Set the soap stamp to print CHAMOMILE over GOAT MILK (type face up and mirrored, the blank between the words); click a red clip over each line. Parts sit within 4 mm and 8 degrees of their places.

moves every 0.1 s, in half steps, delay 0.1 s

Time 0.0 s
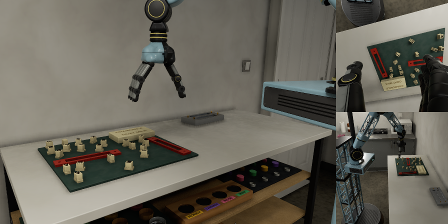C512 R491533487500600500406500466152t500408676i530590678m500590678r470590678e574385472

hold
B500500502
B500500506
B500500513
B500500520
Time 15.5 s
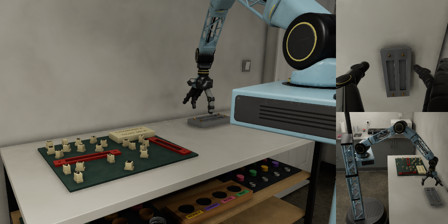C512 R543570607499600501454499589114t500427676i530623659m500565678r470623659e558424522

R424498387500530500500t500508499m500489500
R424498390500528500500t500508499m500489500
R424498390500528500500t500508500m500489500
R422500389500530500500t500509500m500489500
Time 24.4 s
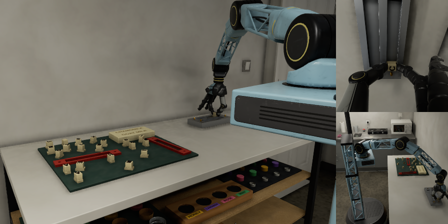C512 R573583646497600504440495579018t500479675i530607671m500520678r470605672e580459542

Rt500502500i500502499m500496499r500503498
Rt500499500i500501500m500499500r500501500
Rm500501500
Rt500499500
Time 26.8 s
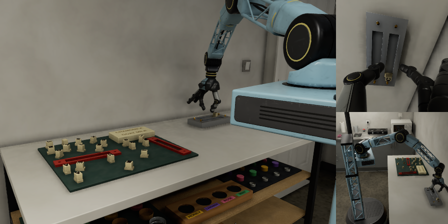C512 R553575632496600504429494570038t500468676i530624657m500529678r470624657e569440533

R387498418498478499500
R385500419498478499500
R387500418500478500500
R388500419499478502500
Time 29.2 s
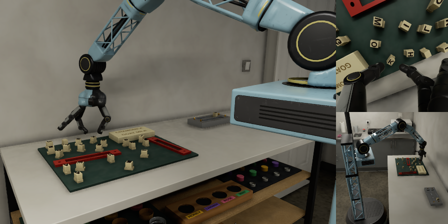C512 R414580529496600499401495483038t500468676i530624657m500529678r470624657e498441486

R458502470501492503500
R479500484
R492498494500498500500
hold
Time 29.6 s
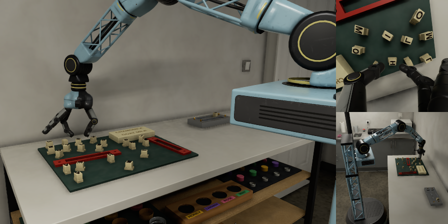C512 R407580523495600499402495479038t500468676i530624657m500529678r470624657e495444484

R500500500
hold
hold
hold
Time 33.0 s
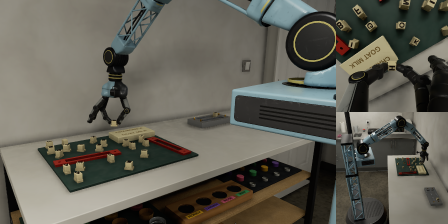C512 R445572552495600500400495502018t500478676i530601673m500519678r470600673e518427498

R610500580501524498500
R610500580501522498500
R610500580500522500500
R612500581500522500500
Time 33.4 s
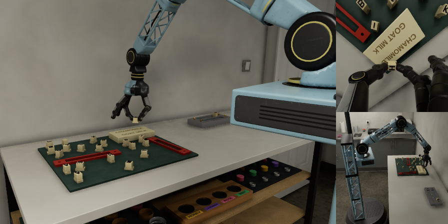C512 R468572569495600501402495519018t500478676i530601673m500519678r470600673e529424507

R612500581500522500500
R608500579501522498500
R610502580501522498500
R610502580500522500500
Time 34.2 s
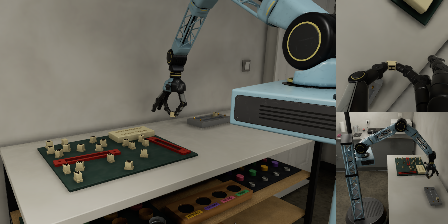C512 R513573603495600502413495549018t500478676i530601673m500519678r470600673e552429523

R610504580503522499500e546528533
R608502579503522499500e547532534
R611502578500522500500e552536534
R610502580500522500500
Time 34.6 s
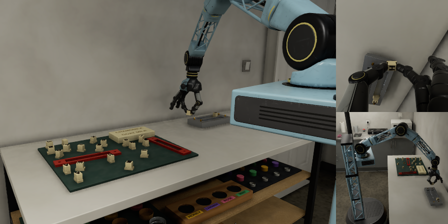C512 R536574620496600503423495563018t500478676i530601673m500519678r470600673e562436530

R608504579501522498500
R602502575503522499500
R591500565502518501500
R574500551502514501500
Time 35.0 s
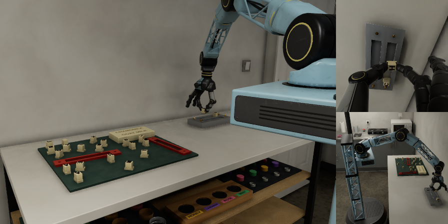C512 R558574637497600504434495575018t500478676i530601673m500519678r470600673e573446537

R554502538501510498500
R529500522501506498500
R513502509
R503510502502502501500
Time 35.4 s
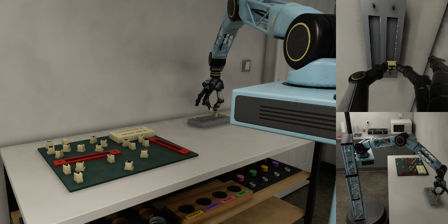C512 R568575644497600504438495579018t500478676i530601673m500519678r470600673e577451539

R500522500
R498524499
R500518500
R500510500
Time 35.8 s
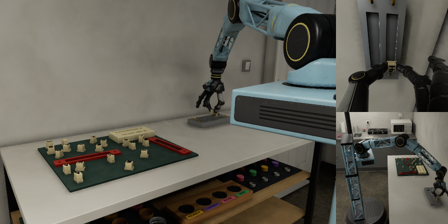C512 R568578644497600504439495579018t500478676i530601673m500519678r470600673e577454540

hold
hold
hold
hold
hold
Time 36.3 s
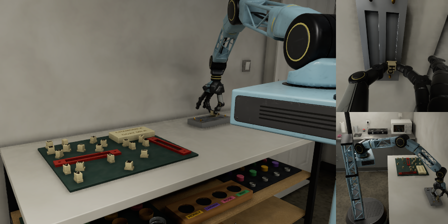C512 R568579644497600504439494579018t500478676i530601673m500519678r470600673e577454540

hold
R503502499
R504504498
R506506499499500502500
R503504499
R502506501
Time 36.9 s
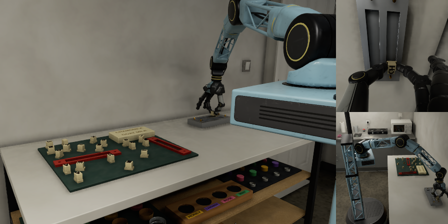C512 R569581644496600504439494579018t500478676i530601673m500519678r470600673e578455541

R500506500
R500508500
R503508499
R502510501
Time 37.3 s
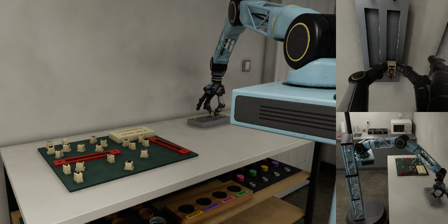C512 R569582644496600504439494579018t500478676i530601673m500519678r470600673e578456541

R502510501
R500506500
hold
hold
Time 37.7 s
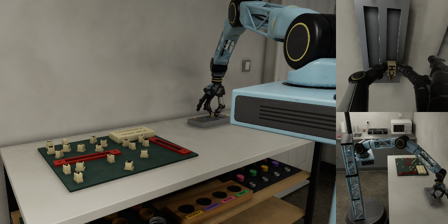C512 R569583644496600504439495579018t500478676i530601673m500519678r470600673e578457541

Rt500502499m500497499
Rt500501500m500499500
R500502500t500499500m500501500
hold
Rt500498500m500501499
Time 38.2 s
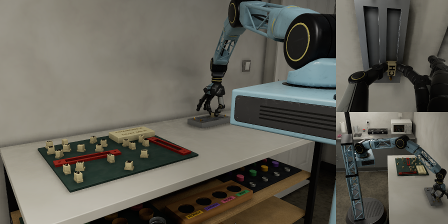C512 R569583644496600504439495579020t500478676i530601673m500521678r470600673e578457541

Rt500498500
Rt500494500i500502499m500505500r500502499
Rt500489500i500512493m500508500r500512493
Rt500488500i500515490r500518489
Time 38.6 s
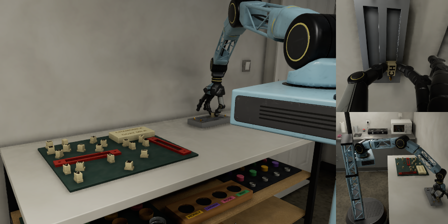C512 R569583644496600504439495579025t500475675i530602673m500524678r470601673e578457541

Rt500489501i500515490r500518488
Ri500512492r500512491
Ri500508494r500507494
R500496500t500501500i500505496r500504497
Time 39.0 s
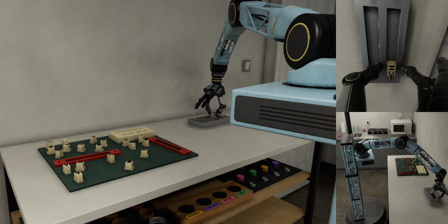C512 R569583644496600504439495579042t500464676i530621660m500529678r470621660e578457541

R500486500t500504500i500503497r500503498
R500474500
R500462500t500503500
R494462494500496500500t500502500
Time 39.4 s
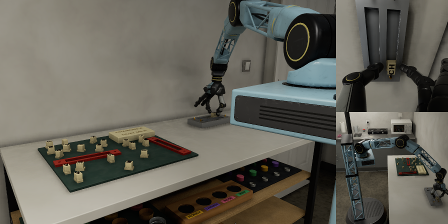C512 R569580644496600504439494579039t500467676i530624657m500529678r470625657e578454540

R487474484500492500500
R472486467498484499500
R454490446498474499500
R435494421500464500500
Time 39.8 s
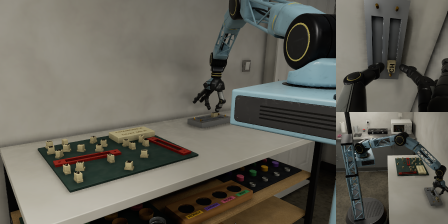C512 R565575639496600503432495574038t500469676i530624657m500529678r470625657e576445537

R420496404500454500500
R412498394500450500500
R409498392498448499500
R410498390498448499500
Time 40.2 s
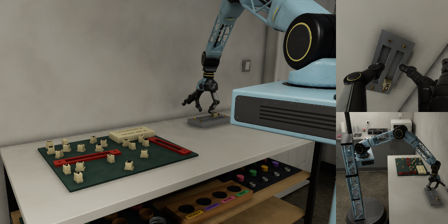C512 R549574619495600503412494547037t500469676i530624657m500529678r470625657e570430529

R410498390498448499500
R410500390497448501500
R409500392497448501500
R409500392498448499500
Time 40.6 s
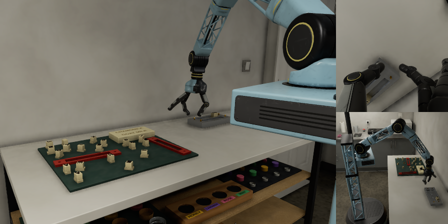C512 R530574595495600500401495511037t500469676i530624657m500529678r470625657e565420521

R409500392500448500500
R409498392499448502500e460472466
R410500390497448501500e457478467
R409500392498448499500
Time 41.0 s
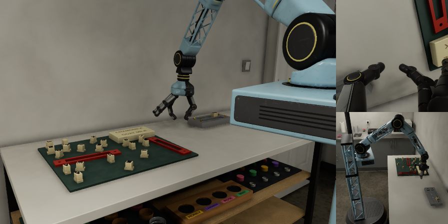C512 R512574573495600499404495473037t500469676i530624657m500529678r470625657e556414514

R408502389498448499500
R409502392500450500500
R409504392499450502500
R410504390499448502500
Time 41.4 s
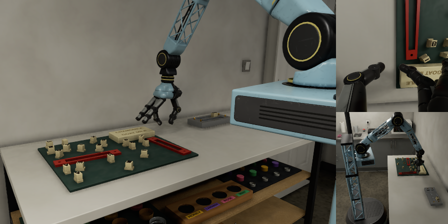C512 R493574549496600497420495440037t500469676i530624657m500529678r470625657e546412507

R410506390500448500500
R410506390500448500500
R408508389498448499500
R409508392497448501500
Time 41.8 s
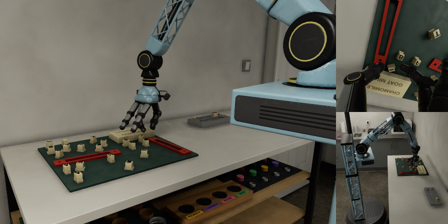C512 R475576526498600496449495414037t500469676i530624657m500529678r470625657e535413500

R409508392499448502500
R410506390500448500500
R410508390500448500500
R409508392500450500500
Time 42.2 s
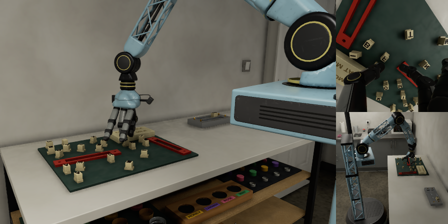C512 R456577503500600495485495401037t500469676i530624657m500529678r470625657e522416493

R409508392499450502500
R410506390499448502500
R410506390499448502500e438532456
R414506395500450500500e439534455
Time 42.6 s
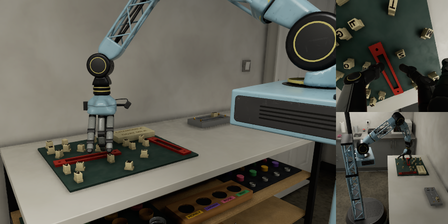C512 R437579480502600495523495403037t500469676i530624657m500529678r470625657e510423486

R419504401502454501500
R433504417501462503500
R448502437499472502500
R467500459499482502500
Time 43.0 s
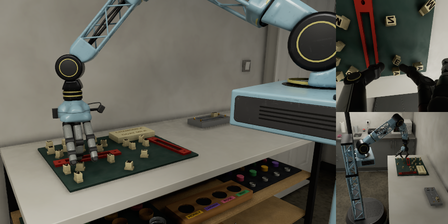C512 R422580461503600496551495414037t500469676i530624657m500529678r470625657e500430478

R483500479499490502500
R494500494500496500500
hold
hold
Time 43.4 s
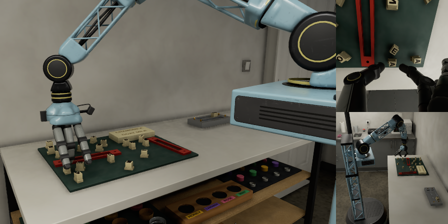C512 R418580456503600496557495418037t500469676i530624657m500529678r470625657e498431477

hold
hold
hold
R501516496500498500500t500502500m500499500
R503530492500496500500t500505500m500496500
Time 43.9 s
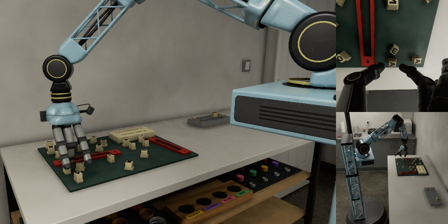C512 R418580456503600496557495418037t500469676i530624657m500529678r470625657e498432477

R502534494
R501526498t500505500m500496500
R502514501t500505500m500496500
Rt500505500m500496500
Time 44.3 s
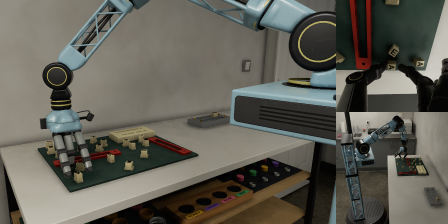C512 R419587455504600496558494419028t500474676i530624657m500525678r470625657e496435477

Rt500505500m500496500
Rt500505500m500496500
Rt500505500m500496500
R500498500t500501499i500500501m500497499
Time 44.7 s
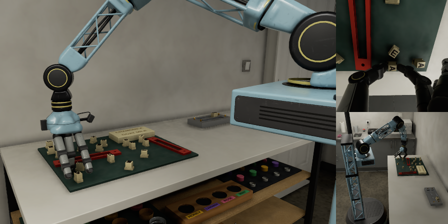C512 R419587456503600496558495419020t500479676i530624657m500521678r470625657e496435477

R500486500t500503498i500495504m500493497r500496503
R500474500i500493506r500492506
R500458500t500505499i500492506m500493498r500493506
R502450501i500492506r500492506
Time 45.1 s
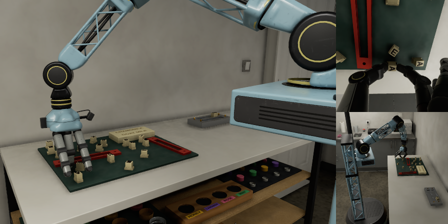C512 R419583456503600496558495419018t500479675i530619661m500520677r470619662e497432477

R508452510500504500500i500492506r500492506
R519464522500512500500t500505498i500492505r500492506
R538476544500522500500i500492505r500492505
R554482567500532500500i500492505r500495503
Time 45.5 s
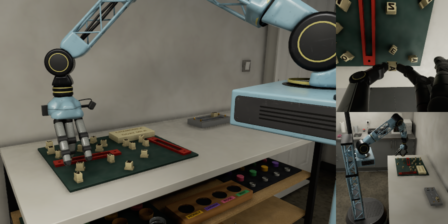C512 R421574459502600496554495416018t500479676i530609668m500520678r470610668e503425478

R571488588498542499500
R583494603498548499500i500494503r500497502
R589498609500552500500
R590500610500552500500
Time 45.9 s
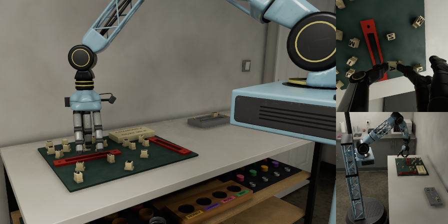C512 R436572478501600495525495403018t500480675i530601673m500521678r470605672e515417485

R589500609498552499500
R587500611498552499500
R587500611501552498500
R588500606501552498500
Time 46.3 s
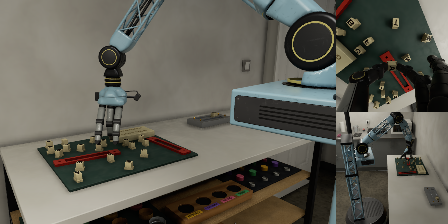C512 R454572501499600494487494401018t500480675i530600673m500521678r470603673e527412493

R587498608501552498500
R590500610501552498500
R589500609500552500500
R587500608500552500500
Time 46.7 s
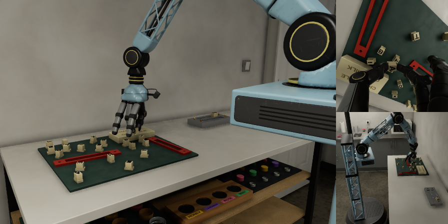C512 R472572524498600496451495413018t500480675i530600673m500521678r470603673e538410500

R587500608500552500500
R589500609501552498500
R590502607501552498500
R589502609502552501500
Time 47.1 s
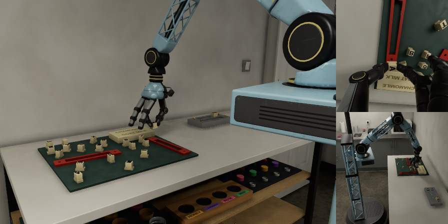C512 R490572546496600497422495438018t500480675i530600673m500521678r470603673e548411507

R589502609502552501500e538512530
R589502609500552500500e533516529
R588502606501552498500
R588502606501552498500
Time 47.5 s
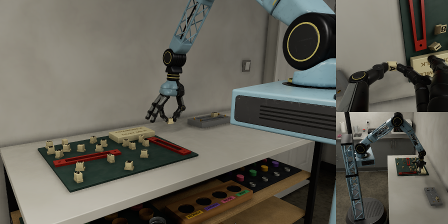C512 R508573569495600498404495471018t500480675i530600673m500521678r470603673e556414514

R587502608503552499500
R587502608502552501500
R587502608502552501500
R590504607501552498500
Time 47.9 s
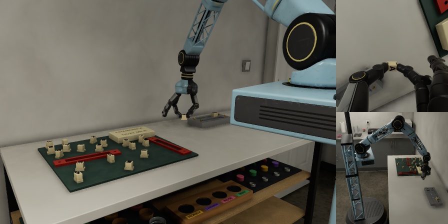C512 R526573592495600500401495509018t500480675i530600673m500521678r470603673e563421521

R587502608501552498500
R587502608503552499500
R588502606503552499500
R588502606502550501500
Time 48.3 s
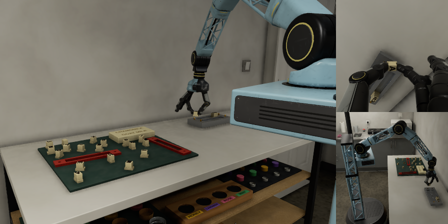C512 R544574615496600502411495546018t500480675i530600673m500521678r470603673e568432529

R580502601502548501500
R575502590503544499500
R556502571503534499500
R541500551503524499500
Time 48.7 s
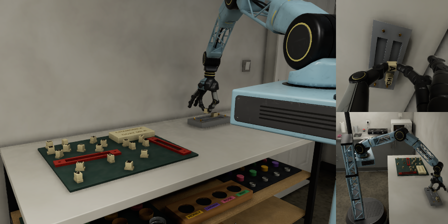C512 R560574636497600504431495573018t500480675i530600673m500521678r470603673e573445537

R523500530501514498500
R511502512501506498500
R502512504502502501500
R500522500
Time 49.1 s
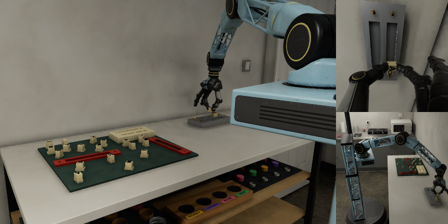C512 R564575641497600504438495579018t500480675i530600673m500521678r470603673e574449538

R500524500
R498518499
R499508497
hold
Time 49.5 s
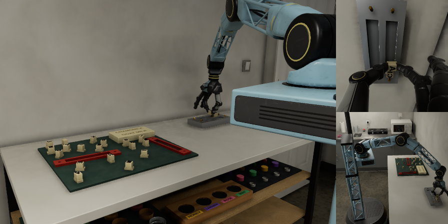C512 R564579641497600504439495579018t500480675i530600673m500521678r470603673e574451539

R500500500
hold
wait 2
R502502497503500502500
R506506494506500506500
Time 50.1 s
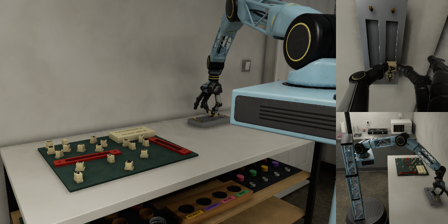C512 R564579641497600505439494579018t500480675i530600673m500521678r470603673e575451539

R506506494
R504506498
R498508499
R500508500
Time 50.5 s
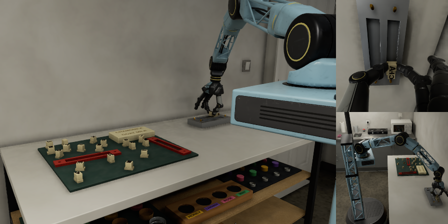C512 R565581641494600507439491579018t500480675i530600673m500521678r470603673e577450539

R502506501
R502508501
R500508500
R500506500
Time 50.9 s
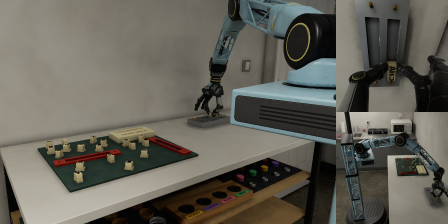C512 R566583641494600507439491579018t500480675i530600673m500521678r470603673e577451539

hold
hold
Rt500502500m500496499
Rt500500501m500499500
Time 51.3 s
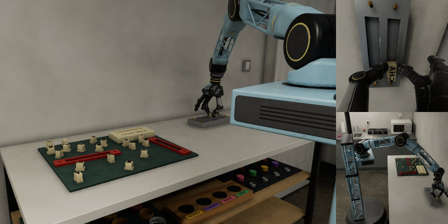C512 R566583641494600507439491579018t500480675i530600673m500521678r470603673e577451539

Rt500499500m500501500
hold
Rt500498500m500501500
hold
